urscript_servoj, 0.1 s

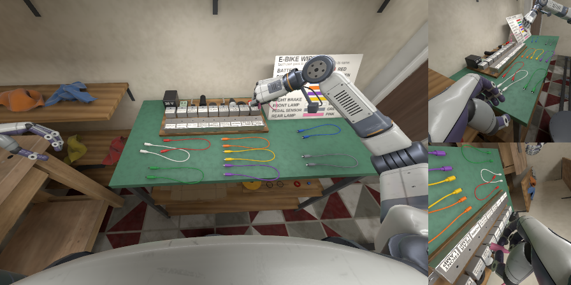R joints 58 51 -43 100 91 -70 -72, 596 -204 176, 55 5 -84, -14 99 -3, 1, tips 17 35 105, 20 56 107, 7 45 62, -10 43 56, -22 41 51. L joints 77 95 -80 83 147 -83 -49, 390 479 183, -25 -49 -84, -75 64 -15, 24, tips 15 -28 124, 21 -66 125, 4 -66 125, -12 -67 122, -27 -69 109. Torso joints 675. Base. Camera 125 -4 539, 61 -3 -79, -5 -100 0
servoj([1.0198, 0.8883, -0.7546, 1.7419, 1.5934, -1.2193, -1.2529]) # right
rq_move(254) # right
set_thumb([0.017, 0.035, 0.105]) # right
set_index([0.020, 0.056, 0.107]) # right
set_middle([0.007, 0.045, 0.062]) # right
set_ring([-0.010, 0.043, 0.056]) # right
set_little([-0.022, 0.041, 0.051]) # right
servoj([1.3377, 1.6588, -1.4014, 1.4537, 2.5578, -1.4458, -0.8564]) # left
rq_move(192) # left
set_thumb([0.015, -0.028, 0.124]) # left
set_index([0.021, -0.066, 0.125]) # left
set_middle([0.004, -0.066, 0.125]) # left
set_ring([-0.012, -0.067, 0.122]) # left
set_little([-0.027, -0.069, 0.109]) # left
set_torso([0.675])
set_base([0.000, 0.000, 0.0000])

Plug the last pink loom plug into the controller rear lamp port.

servoj([0.9132, 0.9128, -0.7354, 1.8526, 1.3747, -0.9588, -1.2000]) # right
rq_move(255) # right
set_thumb([0.020, 0.054, 0.094]) # right
set_index([0.023, 0.038, 0.096]) # right
set_little([-0.021, 0.041, 0.051]) # right
rq_move(193) # left
set_base([0.000, 0.000, -0.0003])
